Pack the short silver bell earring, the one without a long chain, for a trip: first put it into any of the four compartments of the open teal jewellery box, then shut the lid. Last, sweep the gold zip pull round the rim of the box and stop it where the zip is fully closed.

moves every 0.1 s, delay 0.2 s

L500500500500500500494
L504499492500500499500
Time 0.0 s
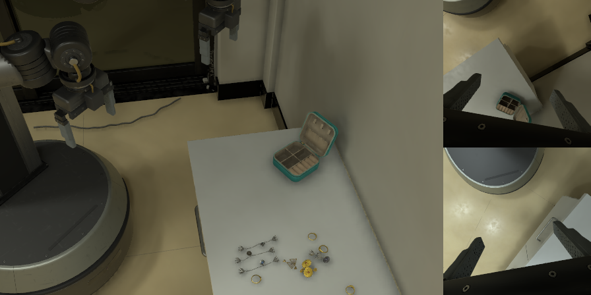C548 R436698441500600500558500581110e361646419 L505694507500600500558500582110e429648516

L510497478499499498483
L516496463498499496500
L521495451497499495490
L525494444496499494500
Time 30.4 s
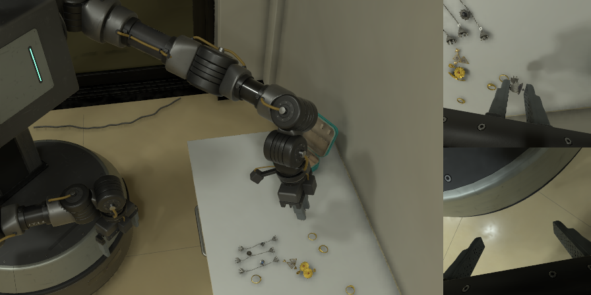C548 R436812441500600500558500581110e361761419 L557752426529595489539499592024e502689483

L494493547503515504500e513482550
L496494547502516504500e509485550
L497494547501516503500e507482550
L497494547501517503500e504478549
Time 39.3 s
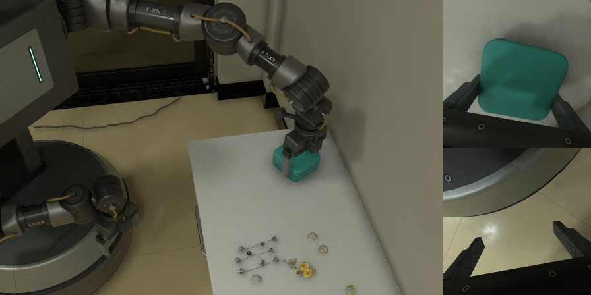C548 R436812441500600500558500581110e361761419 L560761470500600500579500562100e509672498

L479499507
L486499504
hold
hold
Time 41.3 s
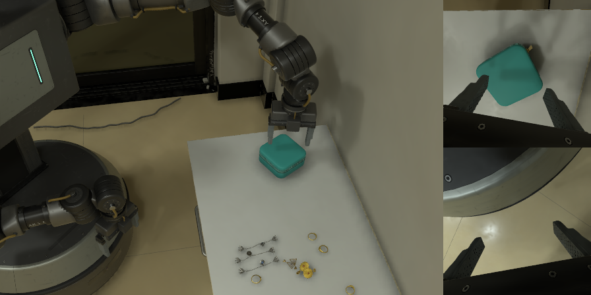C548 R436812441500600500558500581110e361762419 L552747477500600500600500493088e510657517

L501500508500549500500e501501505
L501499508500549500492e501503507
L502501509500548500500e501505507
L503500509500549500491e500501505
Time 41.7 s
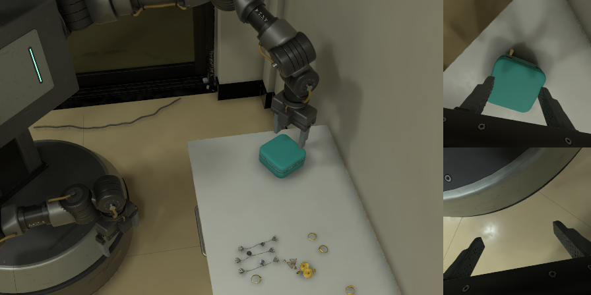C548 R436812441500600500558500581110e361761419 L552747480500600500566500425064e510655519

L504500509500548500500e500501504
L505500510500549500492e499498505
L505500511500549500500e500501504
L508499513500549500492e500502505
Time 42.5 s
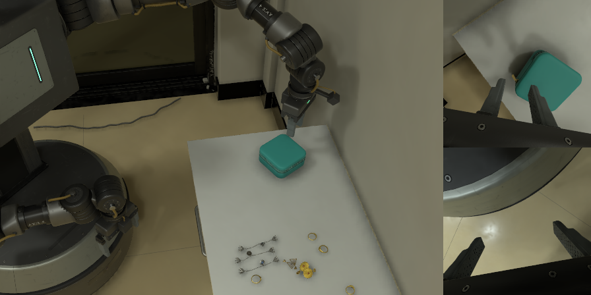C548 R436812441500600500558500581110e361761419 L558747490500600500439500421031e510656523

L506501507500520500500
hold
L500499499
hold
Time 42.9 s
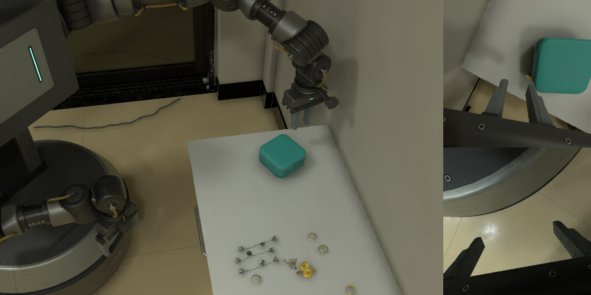C548 R436812441500600500558500581110e361761419 L561748494500600500412500453030e510657522

hold
hold
L498503500500518500497e500502503
L497506499500536500494
L497508499500544500500e501508504
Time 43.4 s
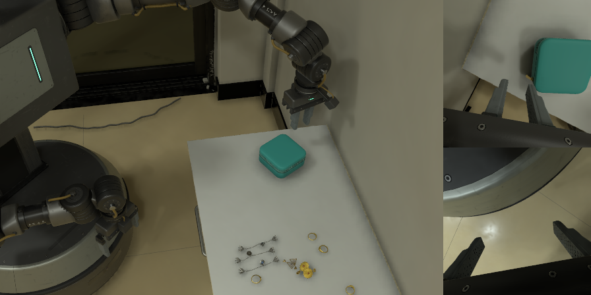C548 R436812441500600500558500581110e361761419 L561747494500600500411500455030e510657522

L497507499500545500496
L496508500500546500500
L496508499500546500497
L496508498500545500500
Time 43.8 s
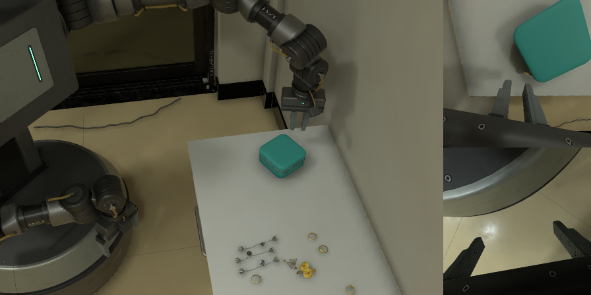C548 R436812441500600500558500581110e361760419 L560751494500600500401500515020e510659523

L496510498500543500500
L496515498500530500500
L496519497500516500500
L495519496500506500500
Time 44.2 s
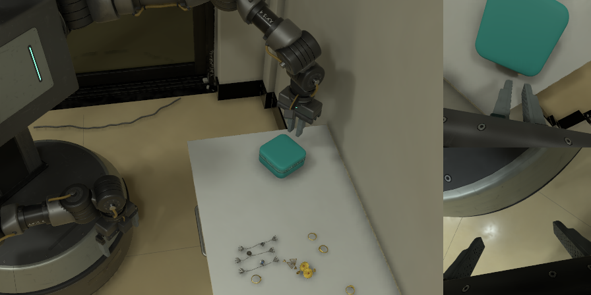C548 R436812441500600500558500581110e361760419 L558755493500600500428500569017e510658523

L495515496
L496508497
L497503499
hold
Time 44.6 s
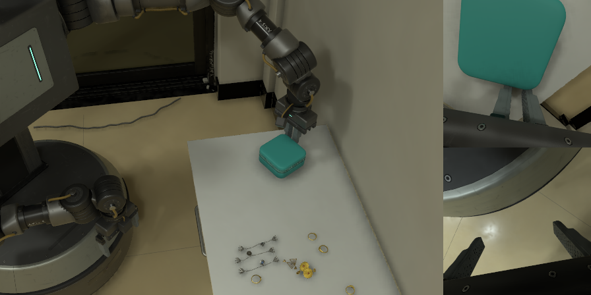C548 R436812441500600500558500581110e361760419 L557762491500600500434500575017e511661522

L500500500500500500483
hold
hold
hold
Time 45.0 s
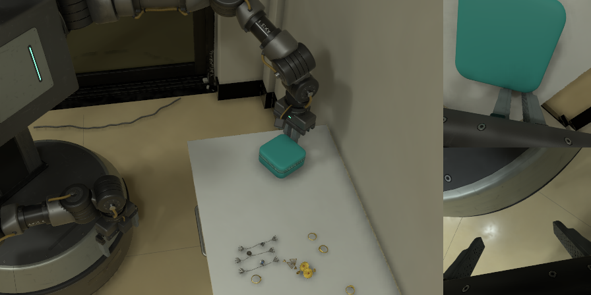C548 R436812441500600500558500581110e361760419 L556762491500600500434500575010e511662522

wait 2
L500503500
L499507500
L498507502
L497507503500499500500
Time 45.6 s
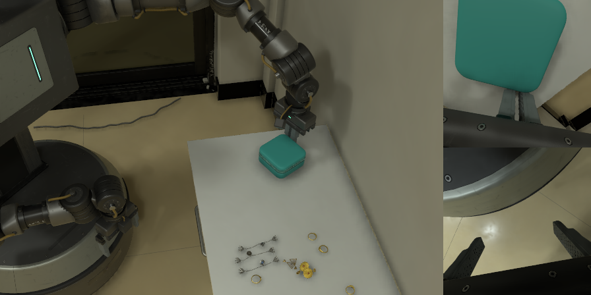C548 R436812441500600500558500581110e361760419 L556762491500600500434500575007e511662522

L495507505500491500500
L493507506500482501500
L492507506500474501500
L491508505501470501500
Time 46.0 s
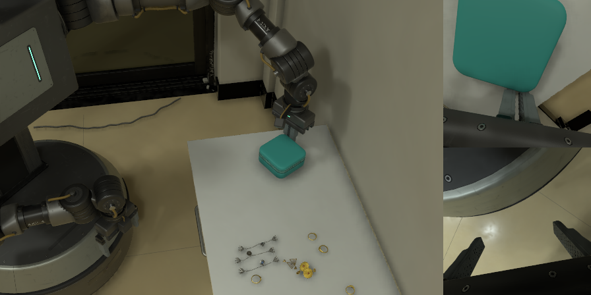C548 R436812441500600500558500581110e361760419 L555762492501600499428501570007e511662524

L491508504501468500500e500514514
L490508504501468501500
L490508503500468501500
L490508501500469501500
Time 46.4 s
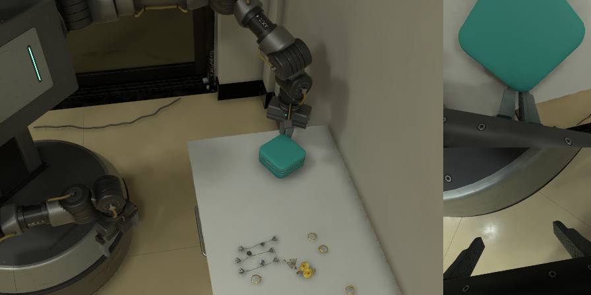C548 R436812441500600500558500581110e361761419 L552762494501600500406501534007e510664529

L490507500501469501500
L491507500501468501500
L491507499501468501500
L490507498500468501500e500503503
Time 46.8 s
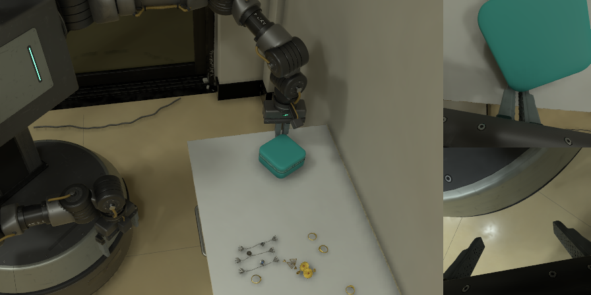C548 R436812441500600500558500581110e361761419 L549762494500600500400500491007e510667533

Re500501500 L491507497500468501500
L492507496501470501500
L492507495501481501500
L491507495
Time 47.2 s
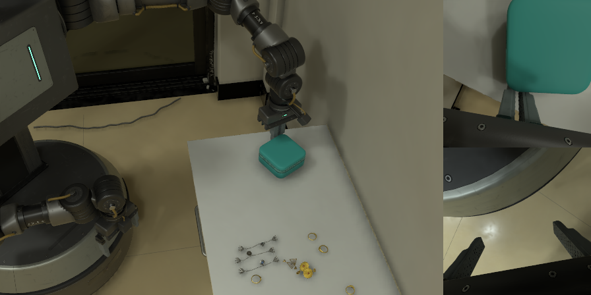C548 R436812441500600500558500581110e361760419 L546762493501600499415500448007e509668535

L488507492
L485508489
L483508488
L482508487
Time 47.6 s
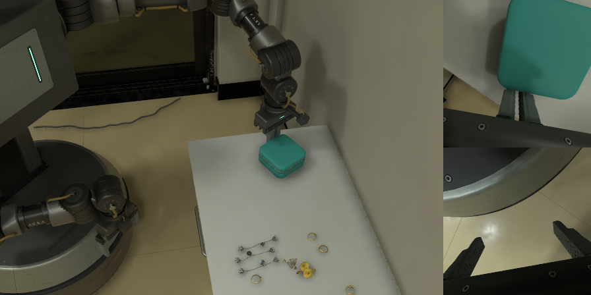C548 R436812441500600500558500581110e361761419 L542762491501600500421500438007e509669536

L483508488
L484508488501500501500
L486508490e500501494
L489508492500498501500e502499494
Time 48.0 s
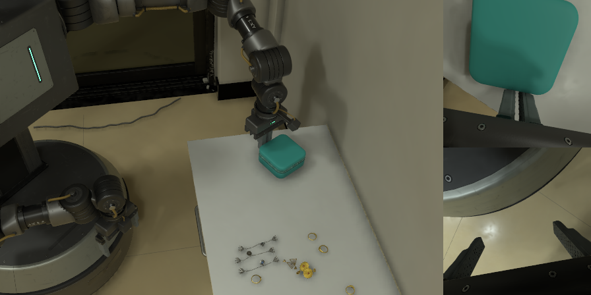C548 R436812441500600500558500581110e361761419 L536762486501600500421501438007e509670535

L492508494500488501500e502503495
L493508494501476501500
L494508494501470501500
L494508493500468501500
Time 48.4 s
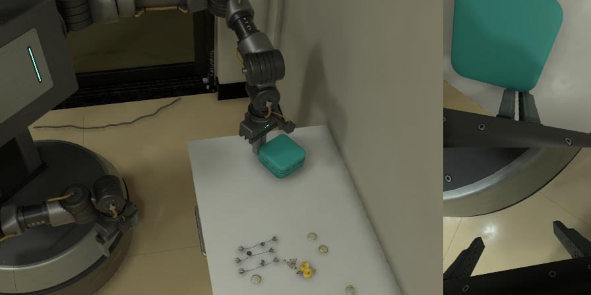C548 R436812441500600500558500581110e361761419 L532762482501600499429500430007e510669534

L495508493500468501500
L496508493500468501500
L498508492500468502500
L499508492500468502500e502504489
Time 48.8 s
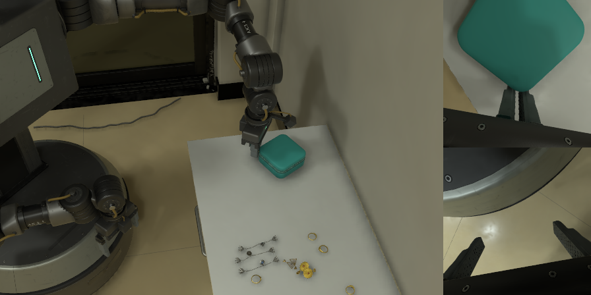C548 R436812441500600500558500581110e361761419 L531762480501600499466500406007e510671533

L499508492501469501500e501502489
L500508493501468501500e502496487
L501508493500468501500
L502508493500468501500
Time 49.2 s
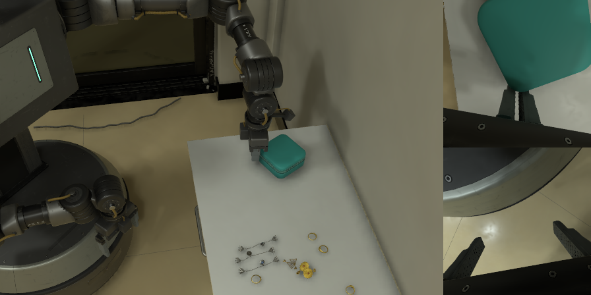C548 R436812441500600500558500581110e361761419 L530762477501600500504500400007e510672529

L503508493500468501500e501502490
L504508493500470501500e501499489
L505507494500481501500
L505507494
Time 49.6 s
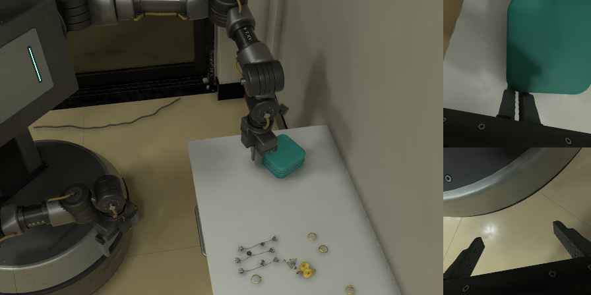C548 R436812441500600500558500581110e361761419 L532762473501600500552500415007e511671525

L508508490500498500500
L511508487
L512508485
L512508485
